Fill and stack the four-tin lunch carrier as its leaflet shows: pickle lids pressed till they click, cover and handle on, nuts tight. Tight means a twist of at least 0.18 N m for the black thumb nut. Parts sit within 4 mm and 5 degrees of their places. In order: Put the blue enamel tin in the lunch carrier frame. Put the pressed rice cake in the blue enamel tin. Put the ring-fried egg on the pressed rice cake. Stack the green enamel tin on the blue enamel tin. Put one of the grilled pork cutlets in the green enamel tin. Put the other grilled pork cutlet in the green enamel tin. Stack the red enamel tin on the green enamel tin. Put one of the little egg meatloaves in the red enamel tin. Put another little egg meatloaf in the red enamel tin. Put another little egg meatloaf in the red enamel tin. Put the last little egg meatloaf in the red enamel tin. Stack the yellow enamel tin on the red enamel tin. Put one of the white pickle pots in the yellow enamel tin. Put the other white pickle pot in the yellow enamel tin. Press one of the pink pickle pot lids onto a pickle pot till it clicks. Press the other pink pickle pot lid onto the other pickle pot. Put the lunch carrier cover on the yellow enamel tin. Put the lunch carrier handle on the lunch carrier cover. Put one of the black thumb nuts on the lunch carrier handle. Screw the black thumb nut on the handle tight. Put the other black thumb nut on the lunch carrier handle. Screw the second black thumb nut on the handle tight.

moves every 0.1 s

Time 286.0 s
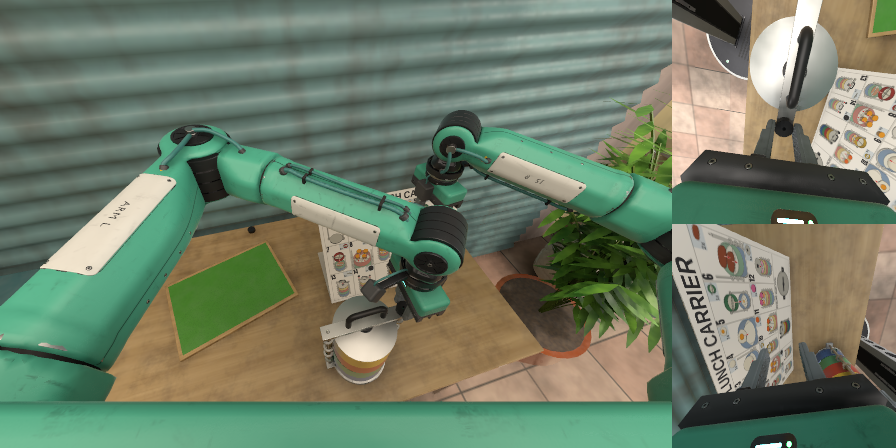C548 R553613351500600500537500407043e631571302 L532621300500600500483500599026e446558333 E500548

L499499499501530500500
hold
L499499499500502500500
hold
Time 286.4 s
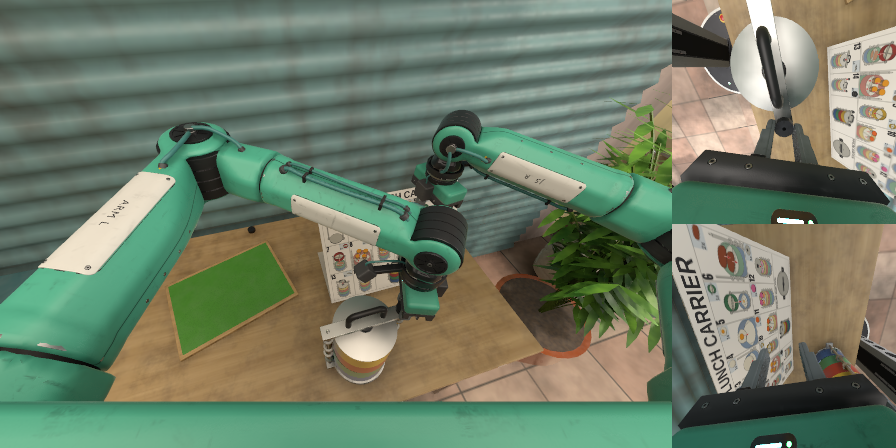C548 R553613351500600500537500407043e631571302 L532621300500600500510500599026e446558333 E500548

hold
L499498499501499500510
L499497499501498501509
L499496499500492500500
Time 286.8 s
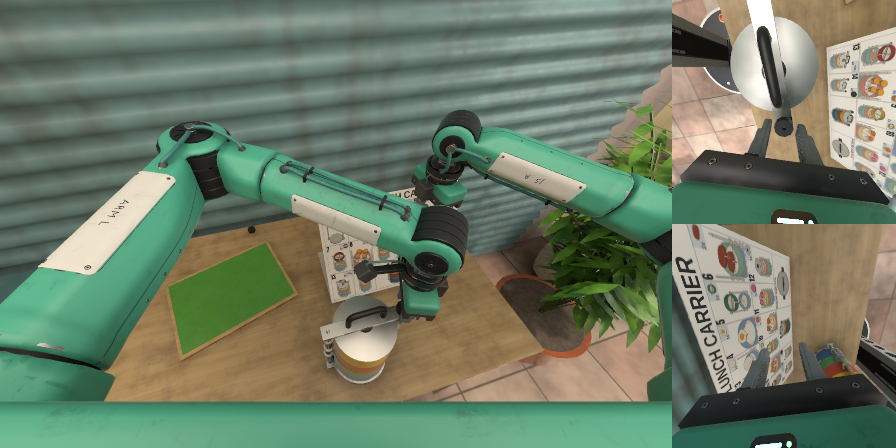C548 R553613351500600500537500407043e631571302 L532621300500600500509500600035e447557333 E500548

L499496499500482500500
L499497499500467500500
L499498499501454499500
L499499499501448499500e499500500
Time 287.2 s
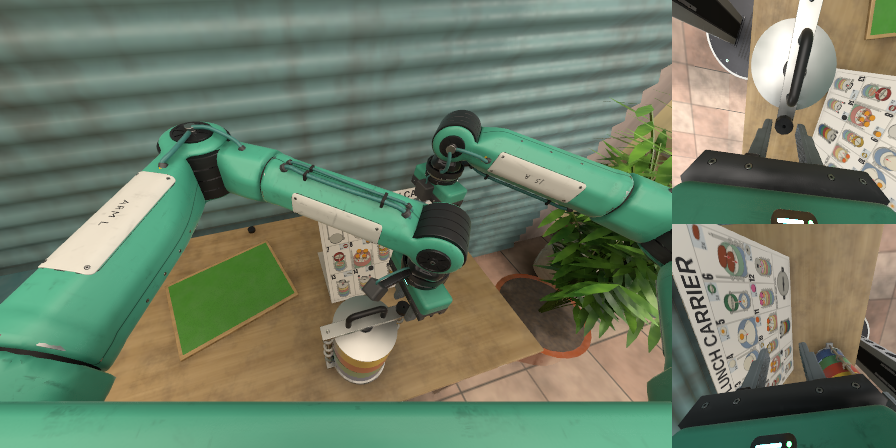C548 R553613351500600500537500407043e631571302 L532620300500600500463500593035e447558333 E500548

L499500498500446499500
L499500498500446500500
L499499499500447500500e500502501
L499499499500447499500
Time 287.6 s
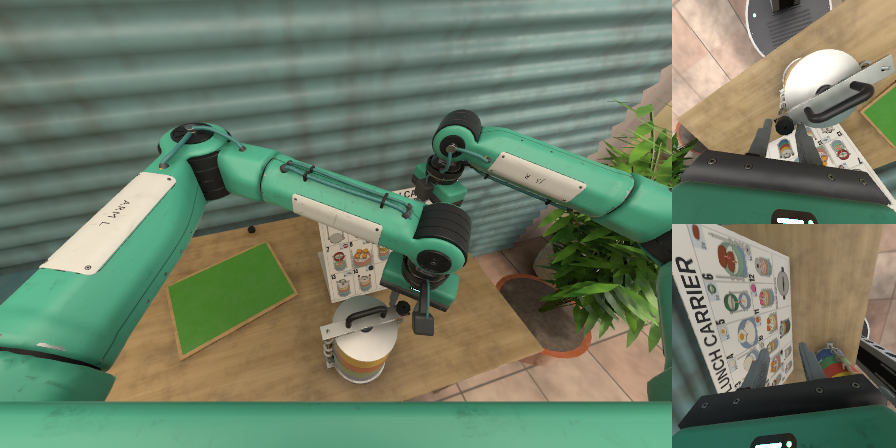C548 R553612351500600500537500407043e631571302 L532620300499600500406499535035e447558333 E500548

L498499499500447499500
L498499499500446500500e500500500
L499499499500446500500
L500499499501447499500
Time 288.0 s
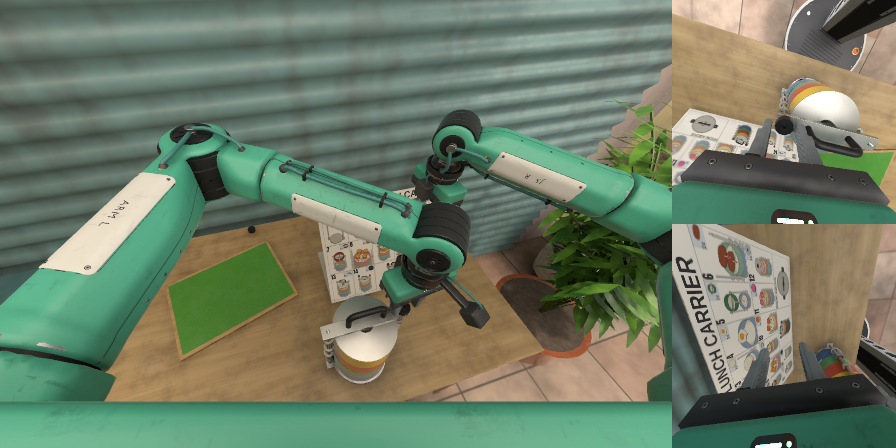C548 R553612351500600500537500407043e631571302 L532620300500600500411500455035e447558333 E500548

L499500499501446499500
L499499499500447500500
L499499499500446500500e501500500
L499499499500446499500
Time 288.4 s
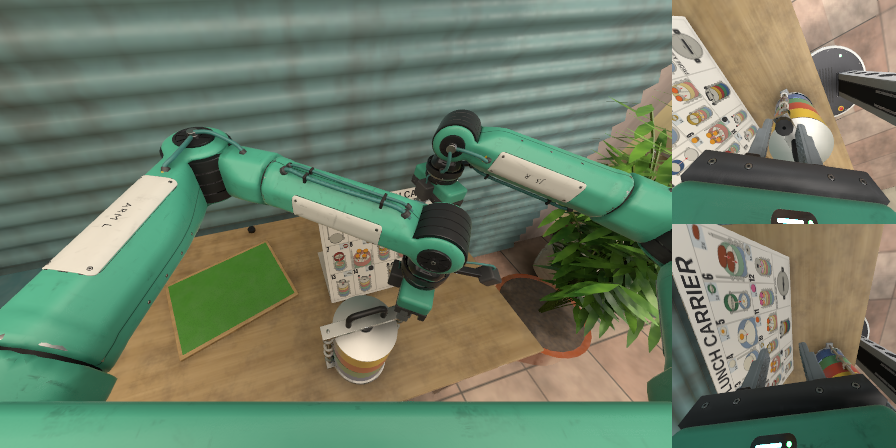C548 R553612351500600500537500407043e631571302 L532619300499600500473500404035e447559333 E500548

L499499499500447499500
L499499499500447499500
L499499499500447499500
L499499498500447500500e500503500
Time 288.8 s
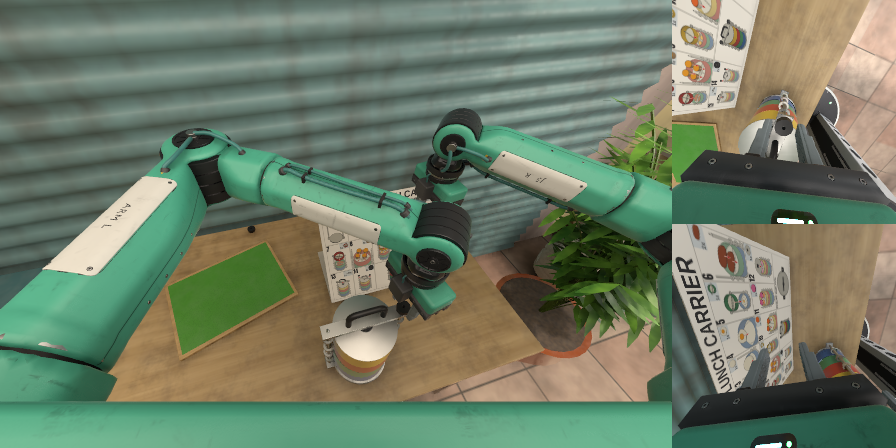C548 R553612351500600500537500407043e631571302 L532619300500600500552500415035e446560333 E500548

L499500498500447500500
L499500499500446499500
L499499499500446499500e498503500
L498499499500446500500
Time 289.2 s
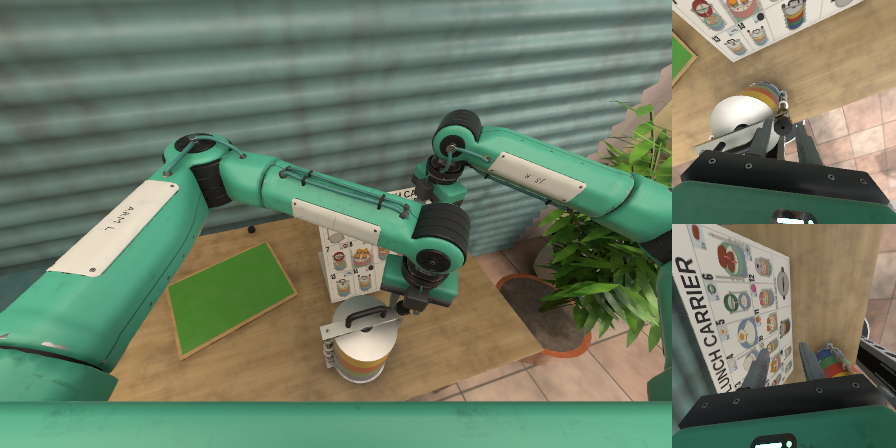C548 R553613351500600500537500407043e631571302 L532620300500600500598500480035e446562333 E500548

L498500499500447500500
L499499499501446499500e499504500
L499499499501449499500
L499502499500461499500
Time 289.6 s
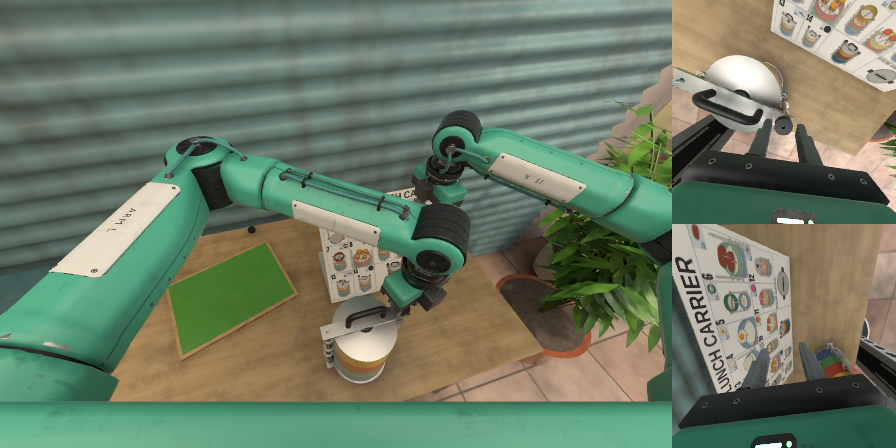C548 R553613351500600500537500407043e631571302 L532620300499600500582500557035e446564333 E500548

L499505499500475499500
L499503499500489500500
L499500498500497500500
hold
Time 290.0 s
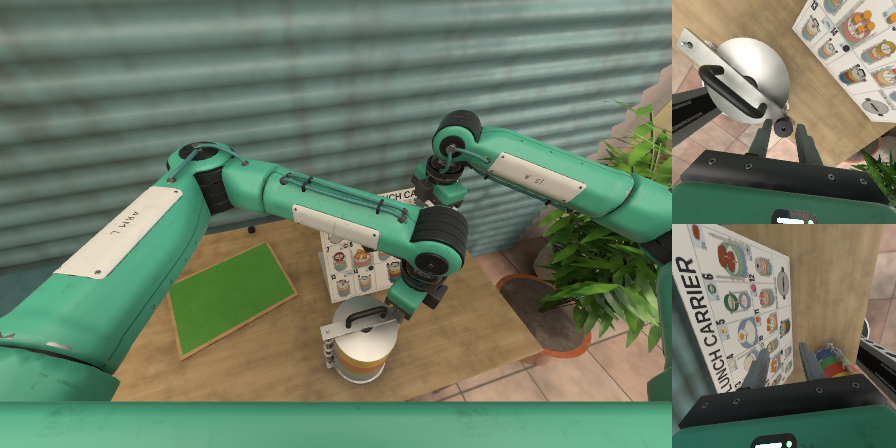C548 R553613351500600500537500407043e631571302 L532621300500600500566500575035e446565332 E500548

L499499499500500500479
hold
hold
hold
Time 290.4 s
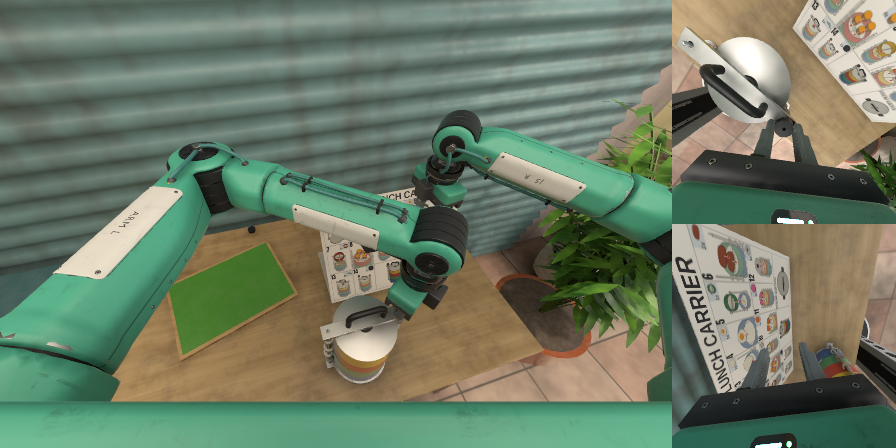C548 R553613351500600500537500407043e631571302 L532621300500600500566500575026e446566332 E500548

L499499499501504500500
L499499499500523500500e501494500
L499499499500543500500
L499499499500551500500
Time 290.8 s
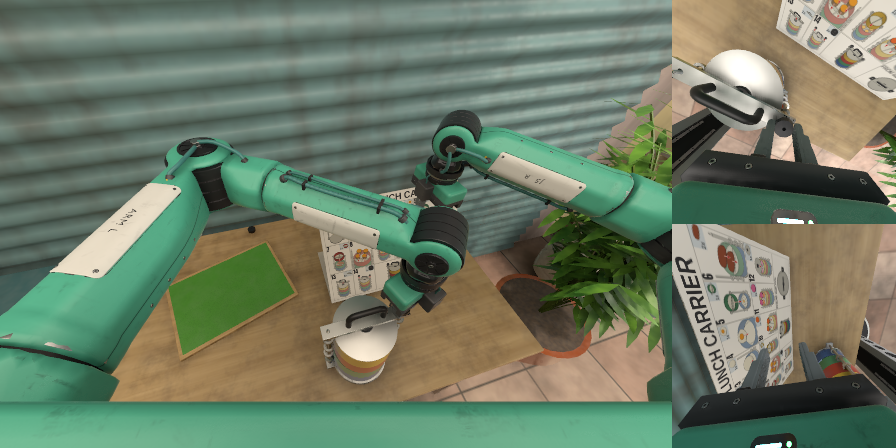C548 R553613351500600500537500407043e631571302 L532621300500600500588500548026e446564333 E500548

L499499500500552501500
L500499500500553501500
L500499500500553501500
L500499500500552501500e499494501
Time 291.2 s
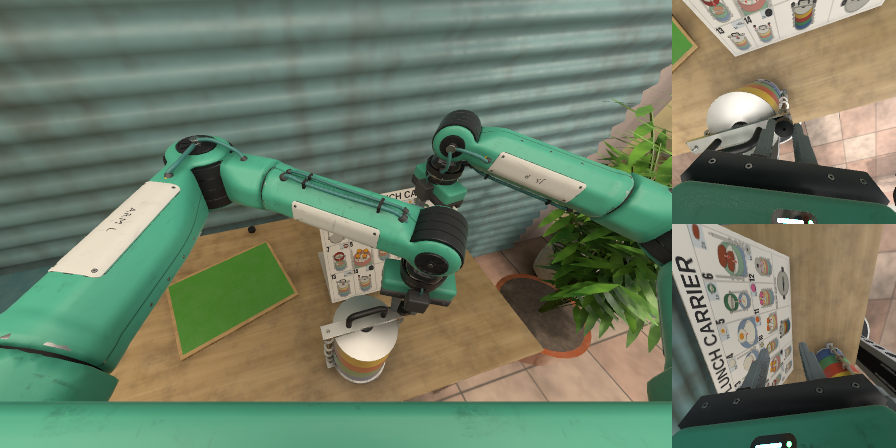C548 R553612351500600500537500407043e631571302 L532621300500600500595500470026e446563333 E500548

L500499500501552500500
L500499500501552500500
L500499500501552501500
L500499499501552501500e501496500
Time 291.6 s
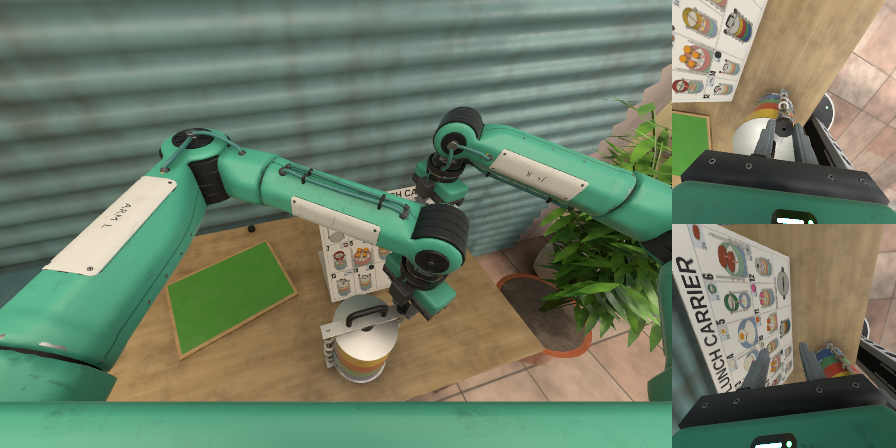C548 R553611351500600500537500407043e631570302 L532620300500600500545500411026e447560333 E500548

L500499499500552500500
L500499499500553500500
L500499499500553500500
L500499499500552500500e500496500
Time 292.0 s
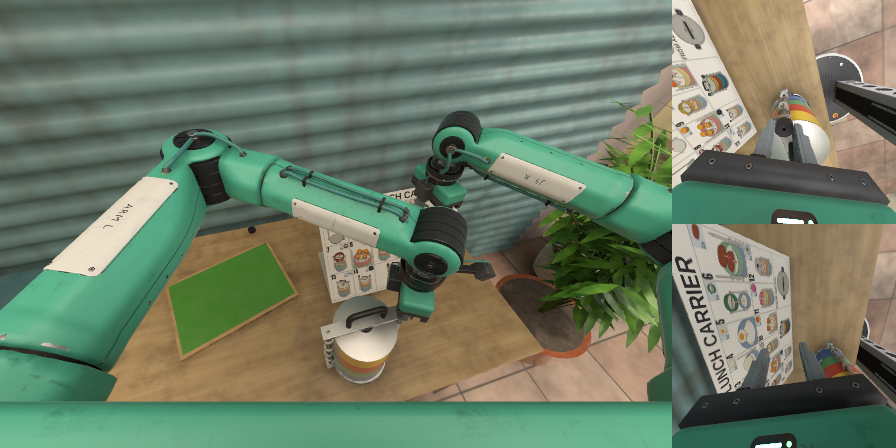C548 R553613351500600500537500407043e631571302 L532622300500600500466500406026e446560333 E500548

L500499499500552500500
L500499499500553501500
L500499498500552501500
L500499498500552500500
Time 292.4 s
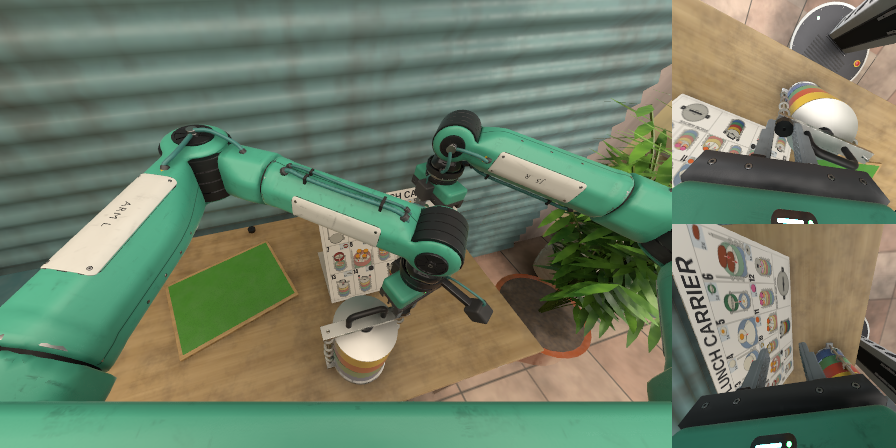C548 R553613351500600500537500407043e631571302 L532621300500600500409500459026e447559333 E500548

L500499498500553500500
L500499498500552501500e501497501
L500499498500553501500
L500499498500553501500
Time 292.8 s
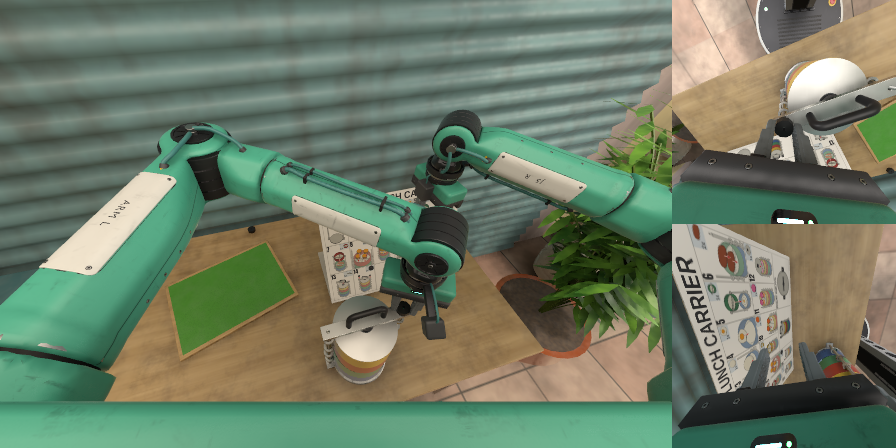C548 R553613351500600500537500407043e631571302 L532621300500600500407500537026e447558333 E500548

L499499498500551501500
L499499499500482500500
hold
hold
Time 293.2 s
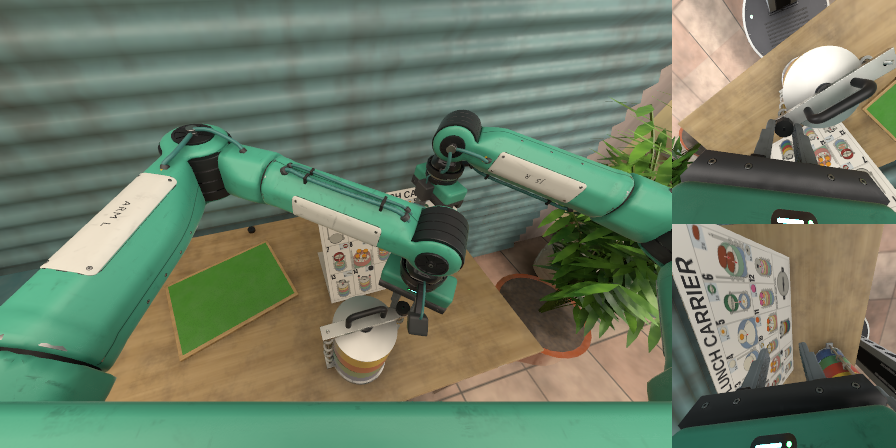C548 R553613351500600500537500407043e631571302 L532621300499600500410499544026e447558333 E500548

hold
hold
L499499499500506499500
L499499499500513499500
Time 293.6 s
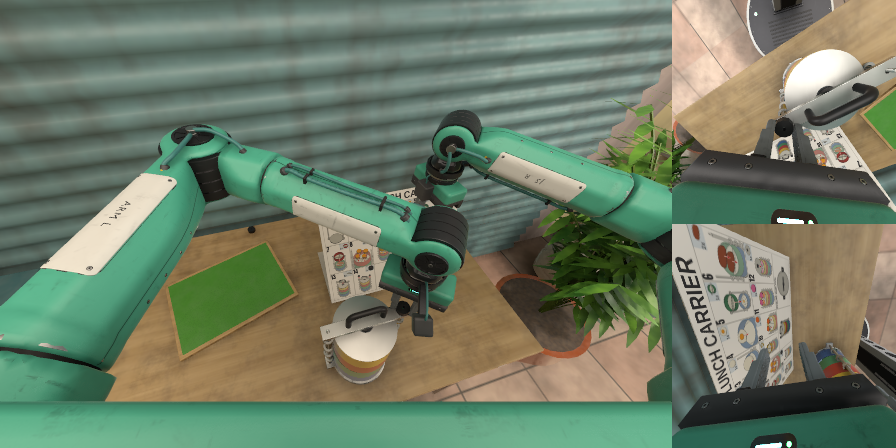C548 R553613351500600500537500407043e631571302 L532621300500600500410500544026e446559333 E500548

L499499499500516500500
L499499499500517500500
L499499499500517500500e500497501
L499499499500516500500
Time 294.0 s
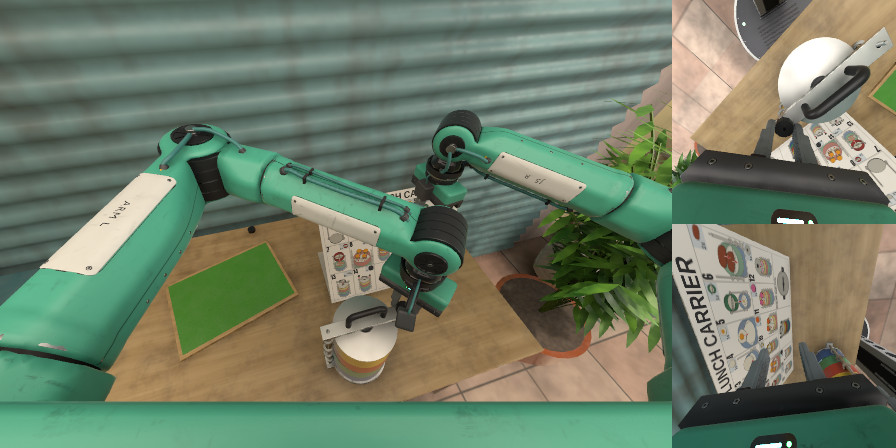C548 R553613351500600500537500407043e631571302 L532621300500600500423500564026e446558333 E500548

L499499499501510500500
hold
L499499499500502500500
hold
hold
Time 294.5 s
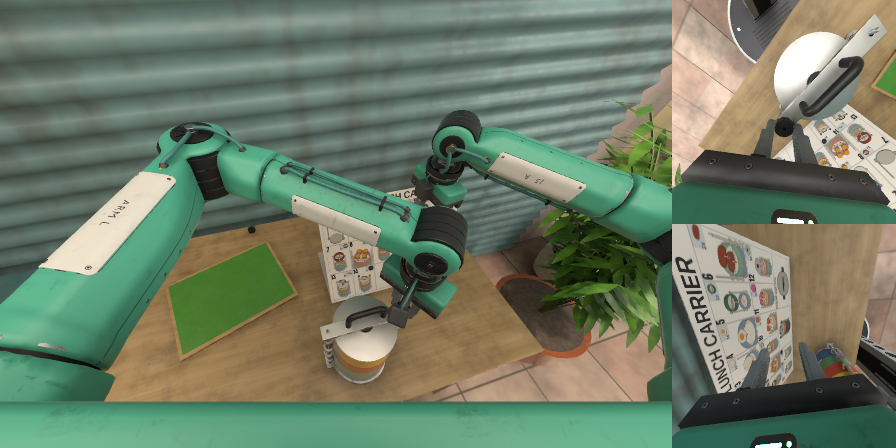C548 R553613351500600500537500407043e631571302 L532621300500600500429500570026e446558333 E500548

L499499499500501500510
L499499499500501500509
hold
hold
hold
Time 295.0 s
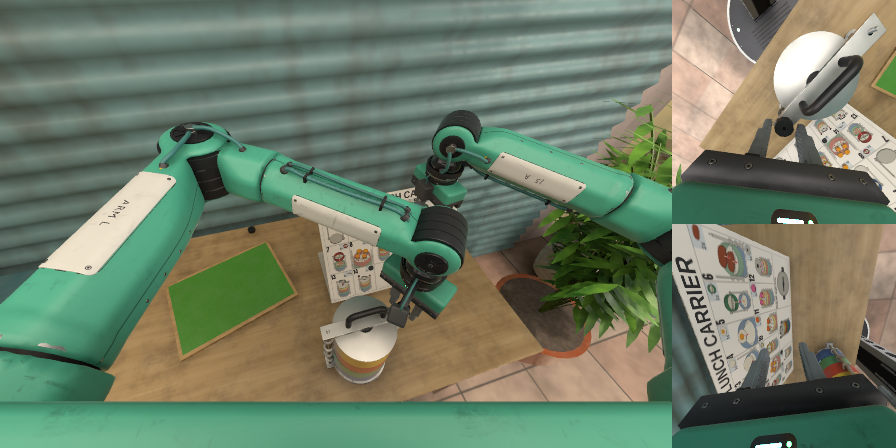C548 R553613351500600500537500407043e631571302 L532621300500600500429500571035e447558333 E500548

hold
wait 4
L499492498
L498485499
L493482501501496500500
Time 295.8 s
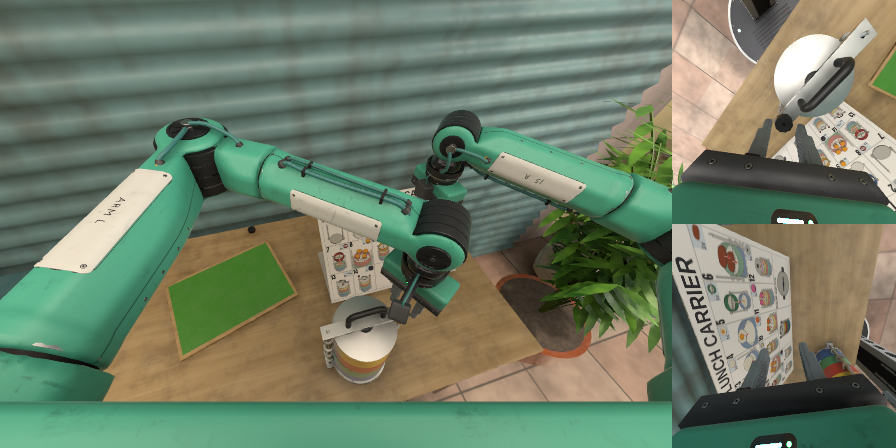C548 R553613351500600500537500407043e631571302 L532617300500600500429500570035e446556333 E500548

L487484505501490500500
L478493510502482499500
L469503516502474499509
L461511520502468499500
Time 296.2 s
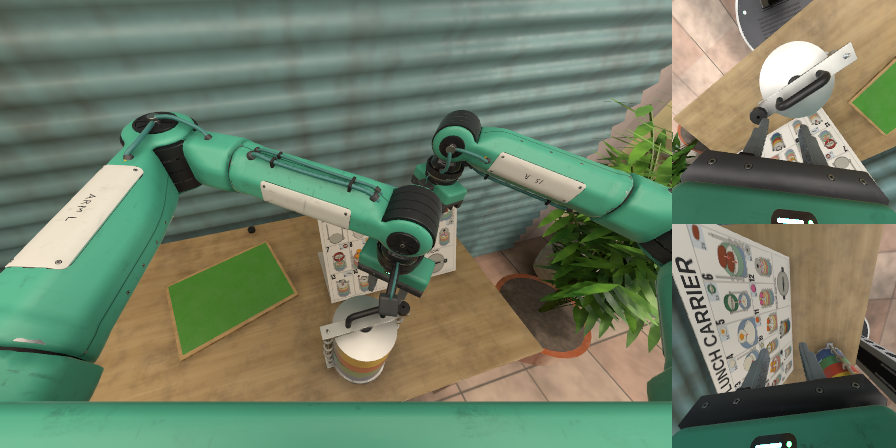C548 R553613351500600500537500407043e631571302 L521616306500600503410499544044e436554333 E500548

L457516522503464499500
L455518522504463498500e453506494
L455518522504463498500
L455517523503463498500
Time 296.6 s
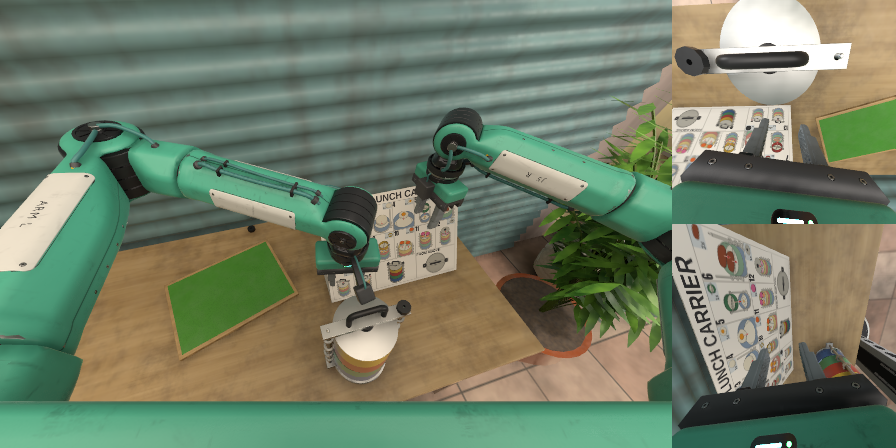C548 R553611351500600500537500407043e631570302 L502623317500600508401501488044e415556331 E500548

L456517523503463497500
L456518524504463496500
L456518524504463496500
L458517525504463496500
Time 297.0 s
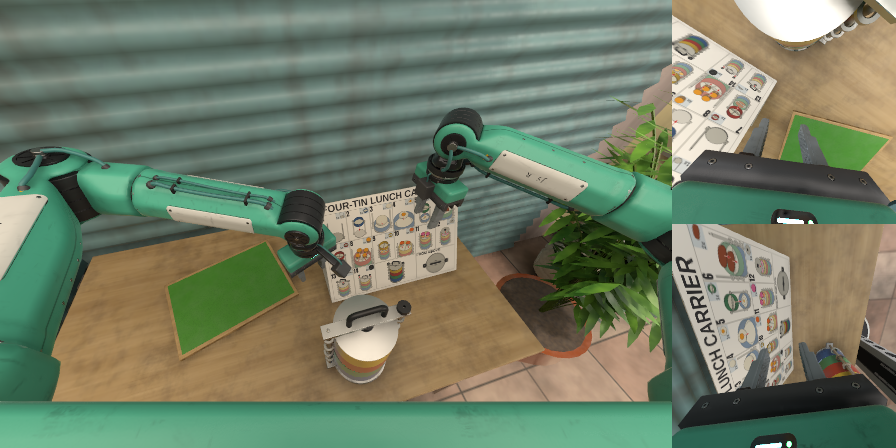C548 R553612351500600500537500407043e631570302 L483632328499599513424508436044e394562324 E500548

L459517527504462495500
L461518529504463494500e466512478
L462518531504463494500e471511479
L464517532504463493500e475512480
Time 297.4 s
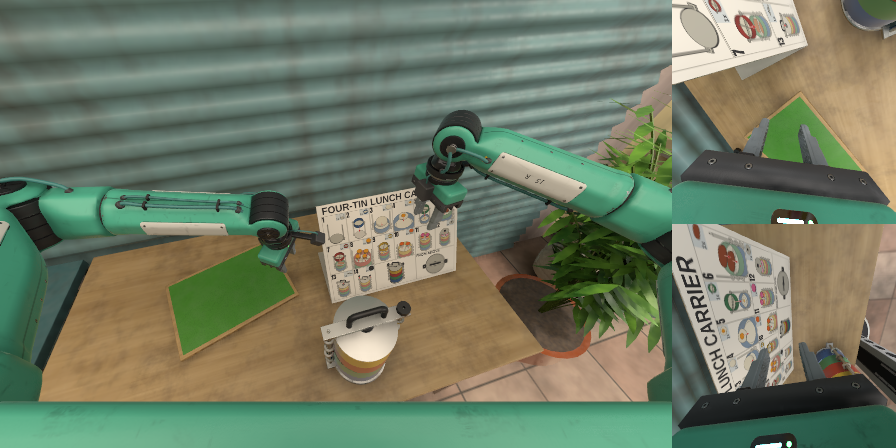C548 R553613351500600500537500407043e632571302 L466641342499598518473517405044e379569314 E500548

L466517533504464493500e479513482
L467517535504464493500e485513485
L468517536504464492500e490513488
L469517539504463491500e491514489
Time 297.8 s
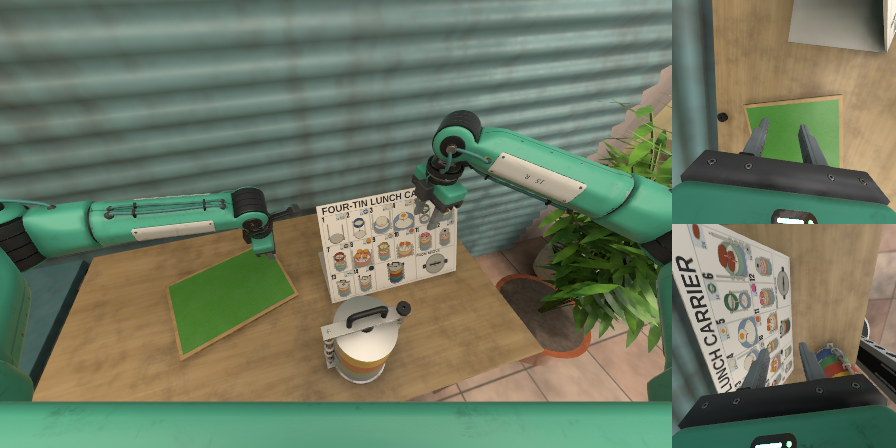C548 R553613351500600500537500407043e632571302 L451649358499597523530522407044e371574307 E500548

L470517539504464491500e496514493
L471517540505464491500e500514496
L472517540505464490500e501513497
L473516540504465490500
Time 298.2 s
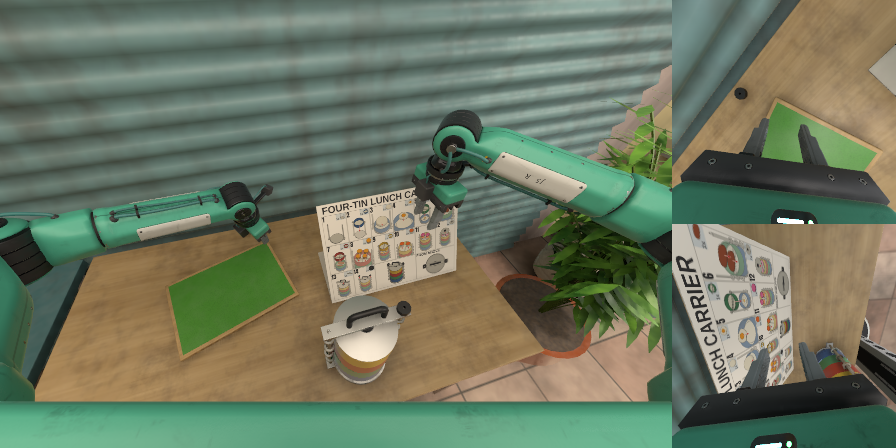C548 R553612351500600500537500407043e632571302 L438657377498596528578519440044e369580304 E500548

L473516540504465489500
L473516539505465489500
L473517538505466489500
L479516532504472491500
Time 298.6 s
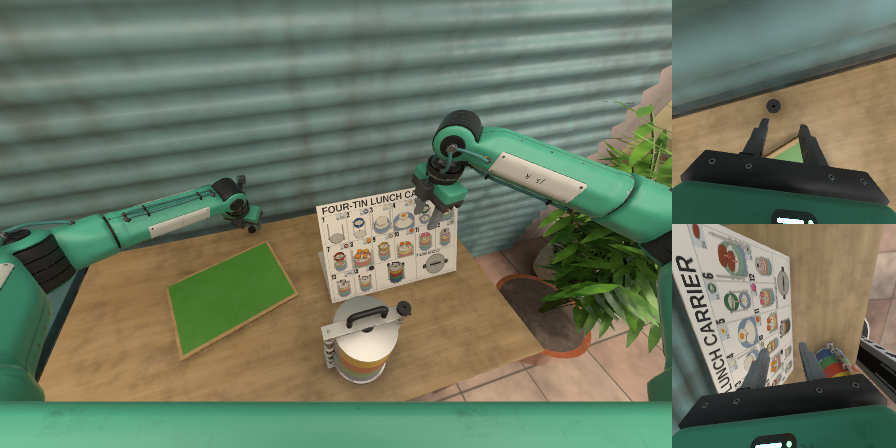C548 R553612351500600500537500407043e632571302 L425666394498595532599506489044e372587304 E500548

L485516524503479492500
L491515515502487495500
L497512506502494498500
L500505502
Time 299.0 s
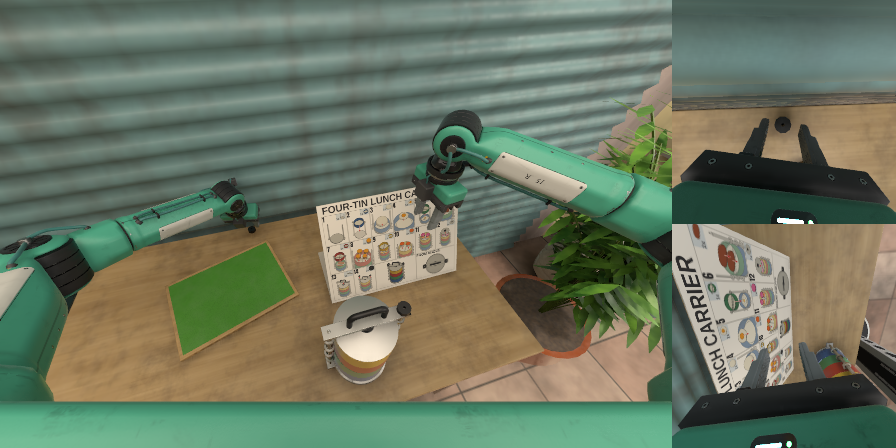C548 R553612351500600500537500407043e632571302 L422672400498594534600500506044e376592305 E500548

L501500500
L501499499500500500500e503498503
hold
hold
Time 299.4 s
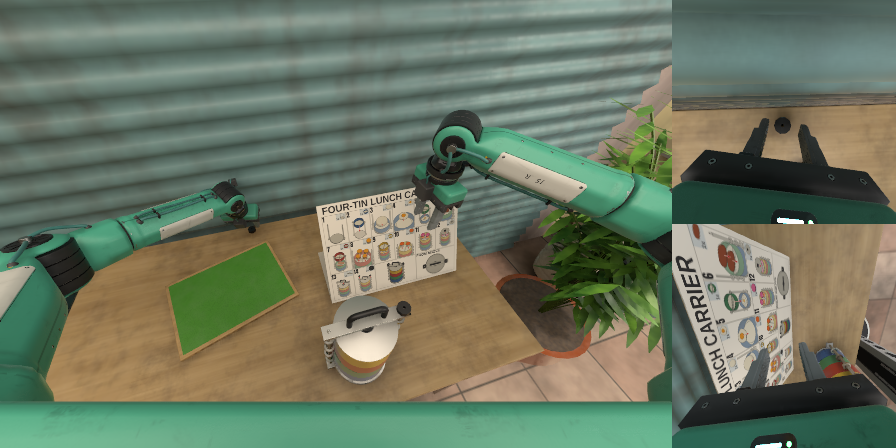C548 R553613351500600500537500407043e632571302 L422672400498594534600500506044e376592306 E500548

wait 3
L501498499
hold
hold
L501499499
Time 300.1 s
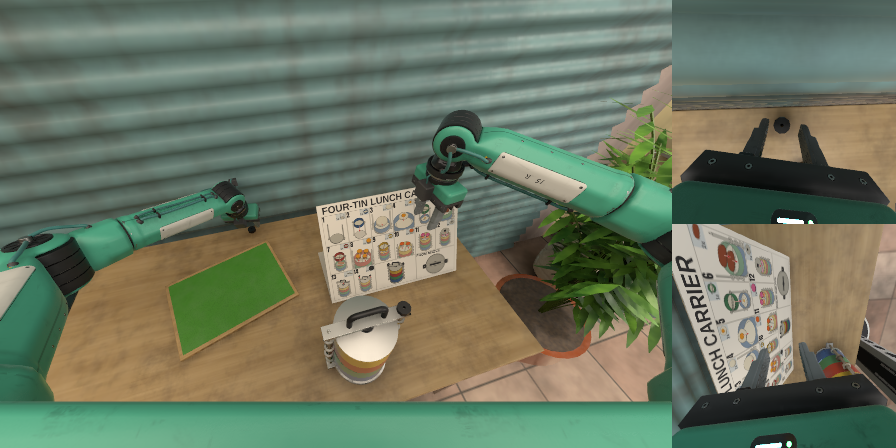C548 R553613351500600500537500407043e632571302 L422672400498594534600500506044e376592306 E500548

hold
hold
L499501499
L499503498
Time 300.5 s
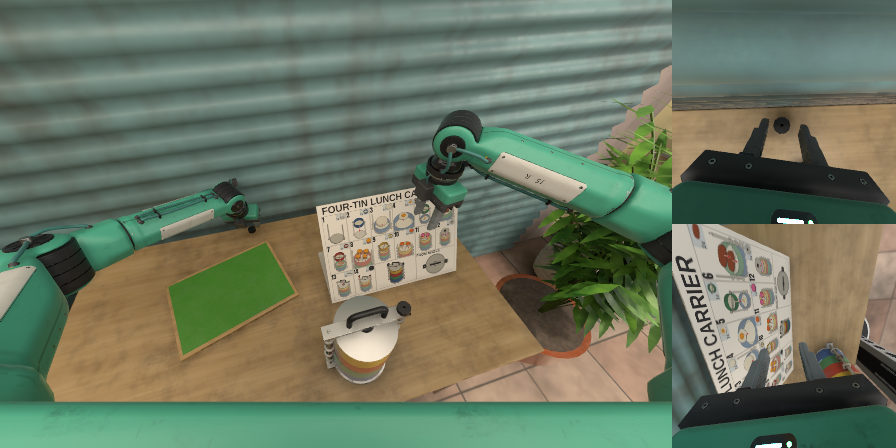C548 R553613351500600500537500407043e632571302 L422673400498594534600500506044e377592306 E500548

L499504498
L499505498
L499505499
L500504499
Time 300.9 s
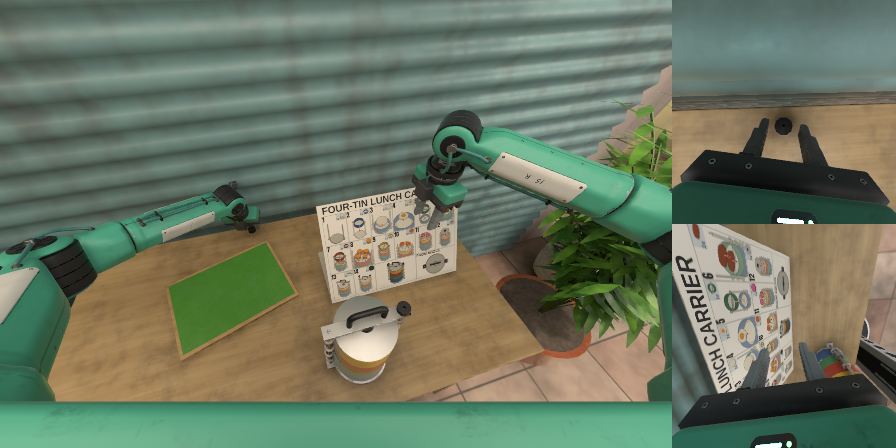C548 R553613351500600500537500407043e632571302 L421675400498594534600500506044e377593306 E500548

L500504499
L500505498
L500505498
L500503499
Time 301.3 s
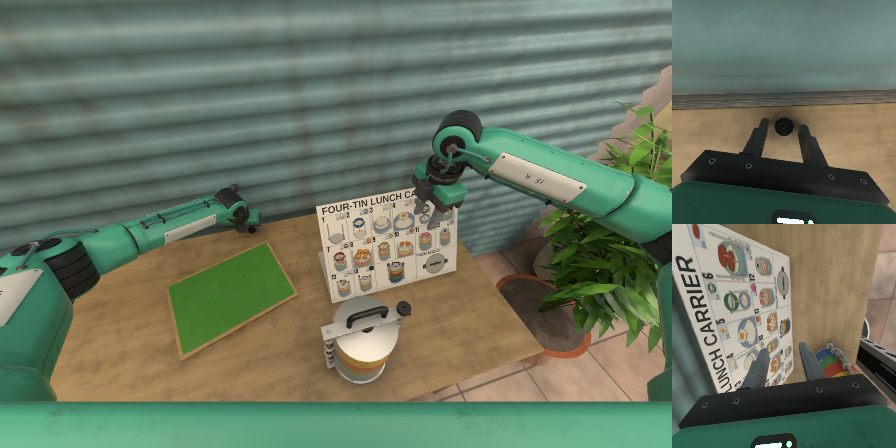C548 R553613351500600500537500407043e632571302 L422678399498594534600500506044e378594305 E500548

L500501500
hold
hold
L500498499500500500469
hold
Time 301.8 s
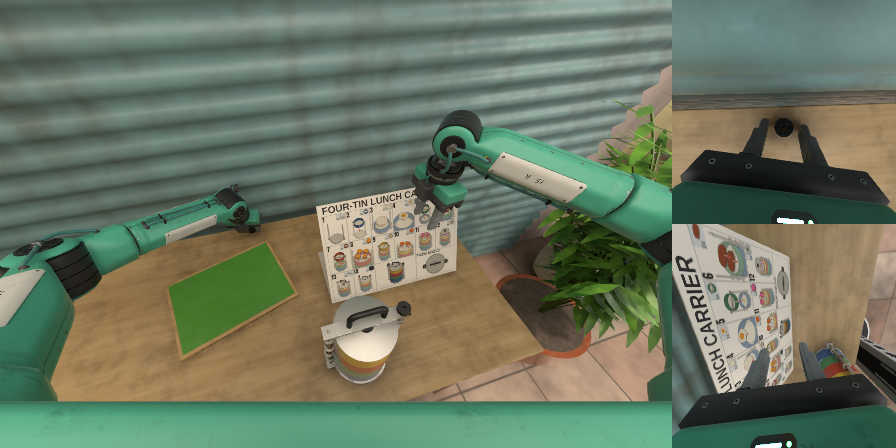C548 R553613351500600500537500407043e632571302 L422678400498594534600500506043e378595306 E500548

L500499499
hold
hold
L500493498
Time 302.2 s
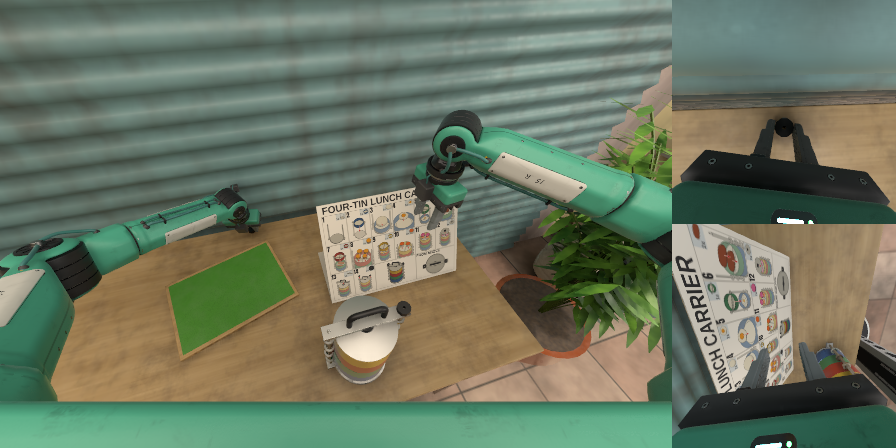C548 R553613351500600500537500407043e632571302 L422678400498594534600500506027e378595306 E500548

L500486498
L502479492
L505478484
L504490482
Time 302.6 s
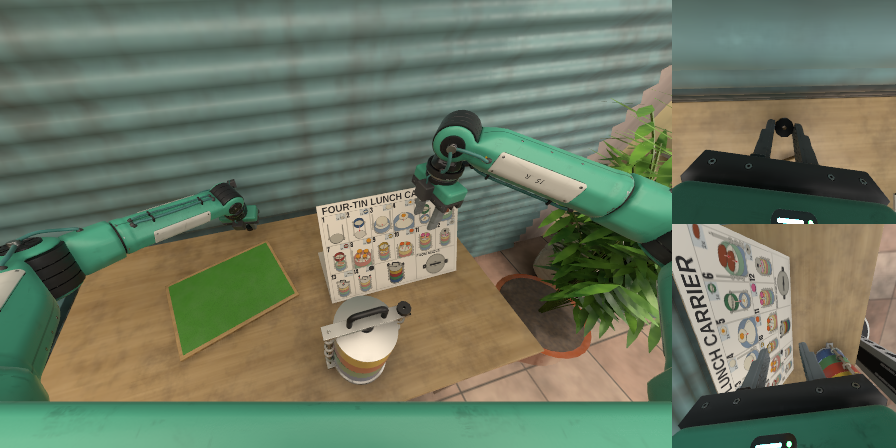C548 R553613351500600500537500407043e632571302 L423670395498594535600500506027e374592304 E500548

L504507485e498501498
L502515491
L501513497
L501511498
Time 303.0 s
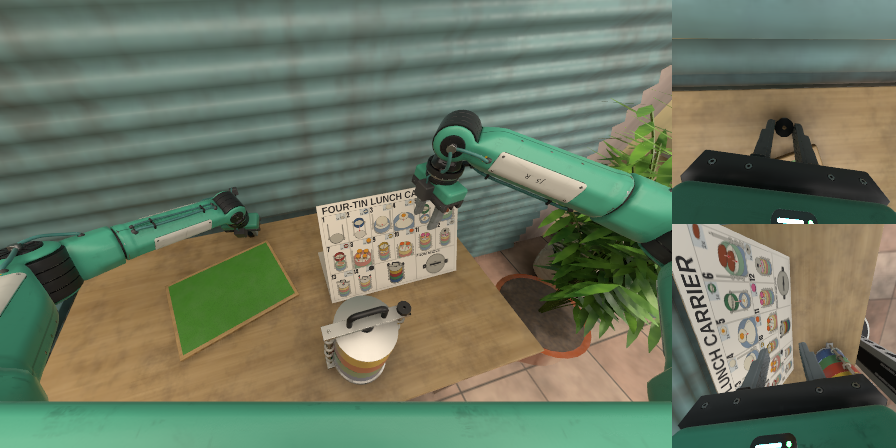C548 R553613351500600500537500407043e632571302 L423676392498594534600500506027e373593302 E500548

L500508499
L500504499
L500501499500500500517
L500499499
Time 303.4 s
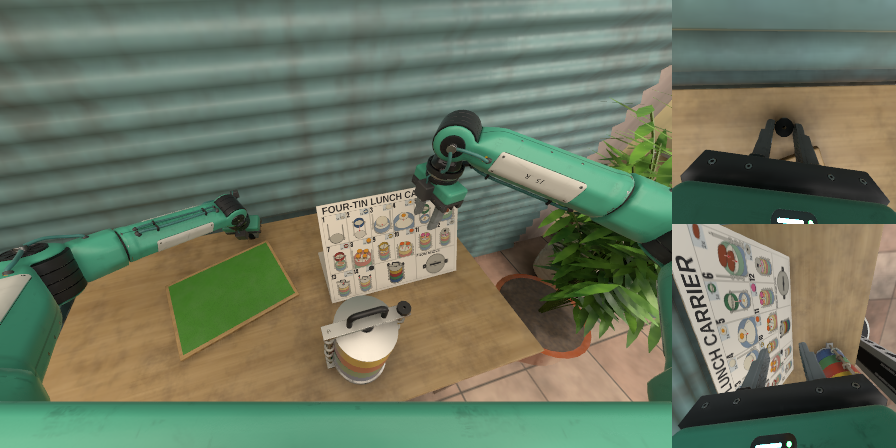C548 R553612351500600500537500407043e632571302 L423678392498594534600500506039e374594302 E500548

hold
hold
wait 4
L500492499
L500484499
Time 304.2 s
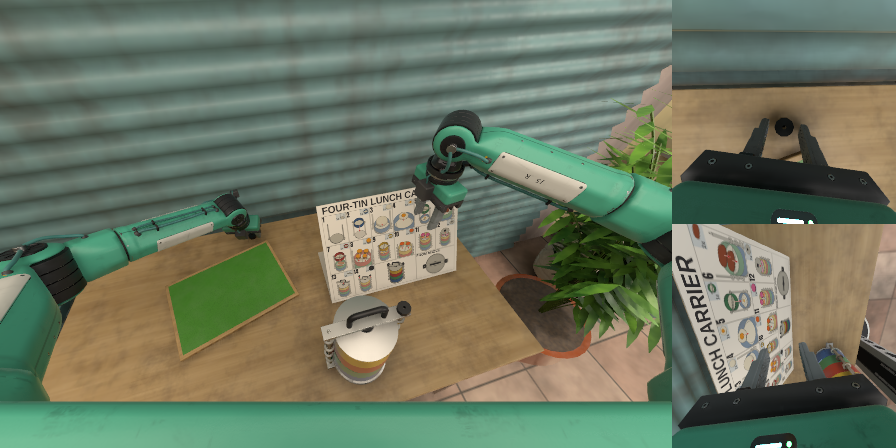C548 R553612351500600500537500407043e632571302 L423677392498594534600500506044e374594302 E500548

L500480499497500500500
L500481499492500500500
L500492499484500499500
L500503499478500498500
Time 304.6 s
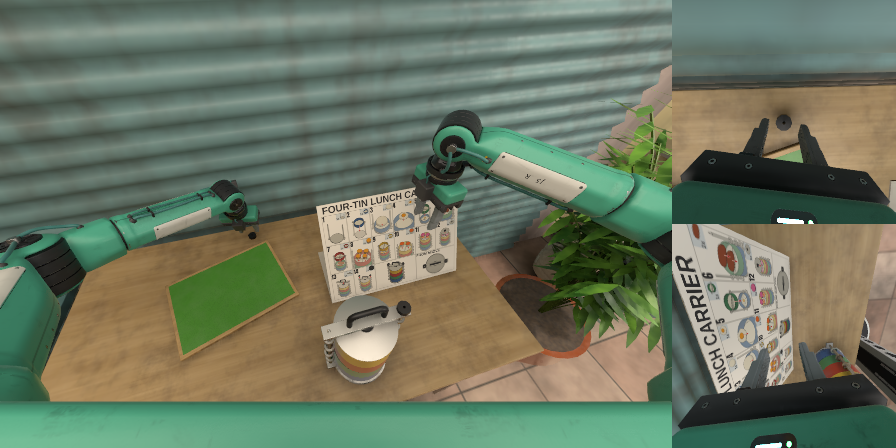C548 R553612351500600500537500407043e632571302 L423670393498598521600500506044e376590306 E500548

L502507499481500499500
L501505499487500499500
hold
L500499498499500500500
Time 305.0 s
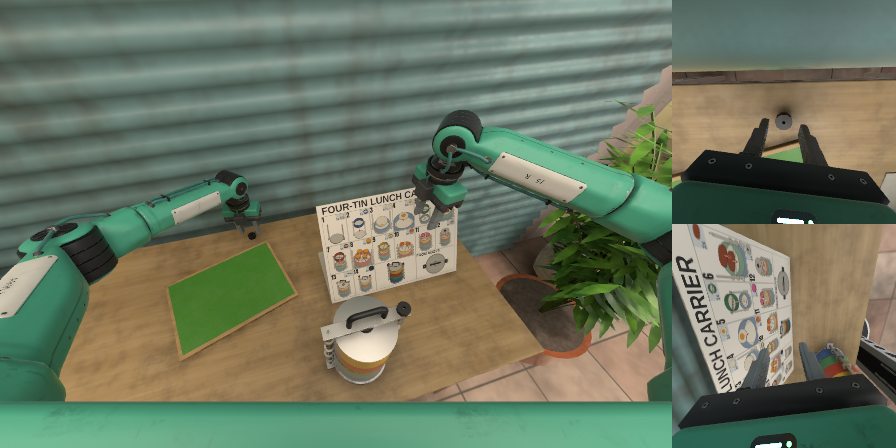C548 R553613351500600500537500407043e631571301 L423673392500600500600500506044e384591311 E500548

hold
hold
hold
hold
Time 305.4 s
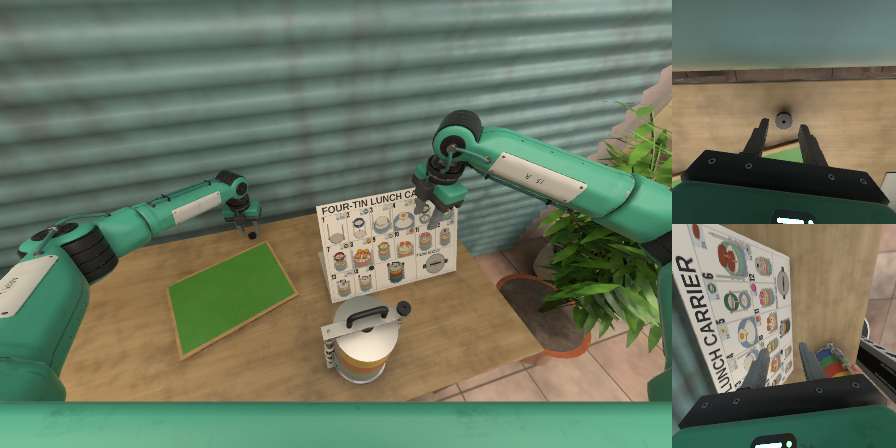C548 R553612351500600500537500407043e632571302 L424673392500600500600500506044e384591311 E500548

hold
L499501499
L499504500
L499505500499500500500
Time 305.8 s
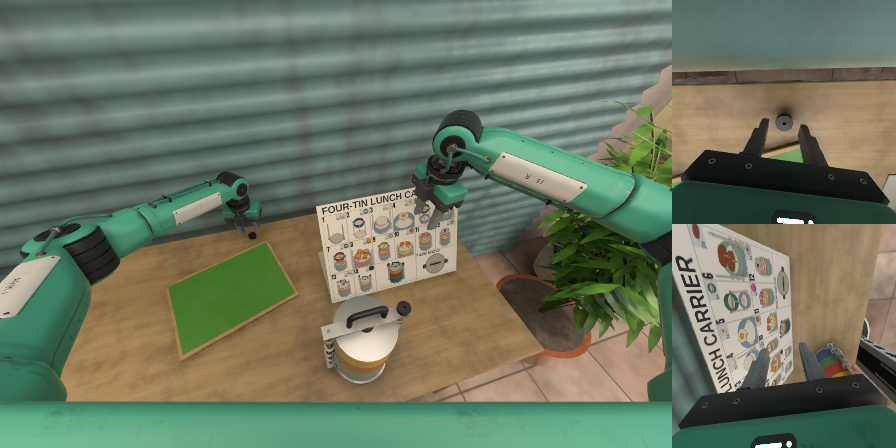C548 R553612351500600500537500407043e632571302 L423674392500600500600500506044e385592312 E500548

L500504499
L500504499
L500505499
L500505499
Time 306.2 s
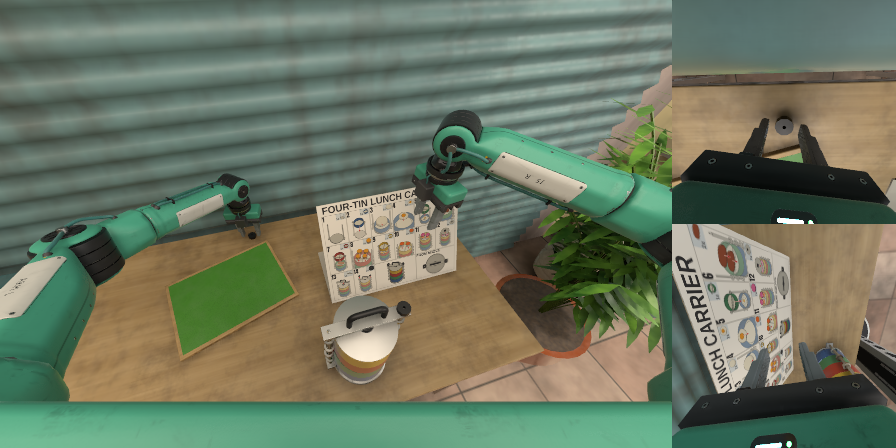C548 R553612351500600500537500407043e632571302 L423677392500600499600500506044e386593312 E500548

L500504499e505500503
L500504499
L500503499
hold
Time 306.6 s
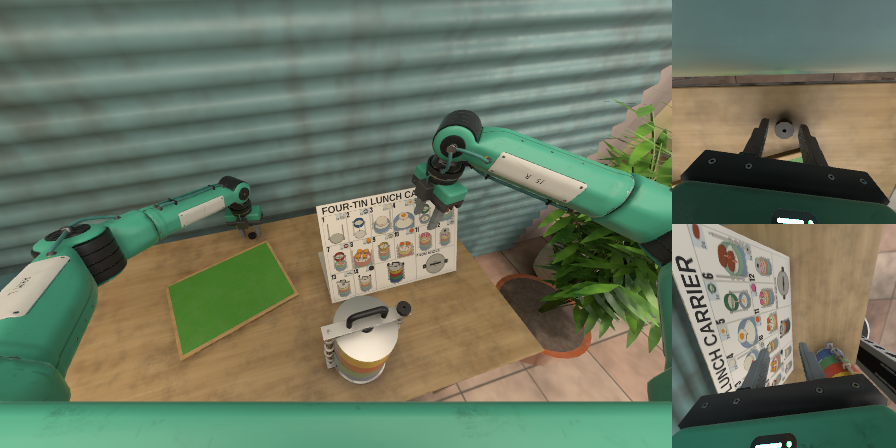C548 R553612351500600500537500407043e632571302 L423679392500600499600500506044e387593312 E500548

hold
L500499498501500500469
hold
hold
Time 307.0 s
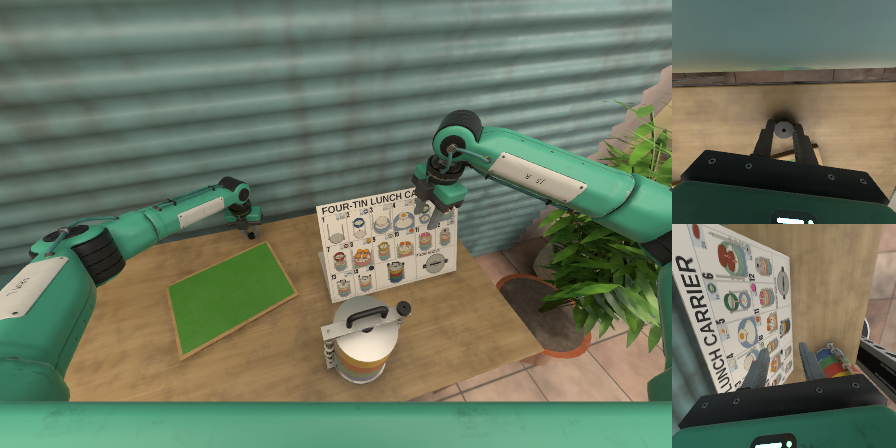C548 R553612351500600500537500407043e632571302 L423679392500600500600500506027e386593312 E500548

hold
hold
L500494499
L500487499
L502478496500499500500
